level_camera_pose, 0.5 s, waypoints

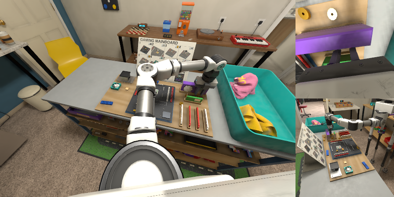R 346 494 449, 0 100 -1, 99 0 -17, 26. Base. Camera 1369, 0 77 63, 100 0 0
R587623362500600499599500483026 B500500500

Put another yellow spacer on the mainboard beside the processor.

R587629362500600500599500483026
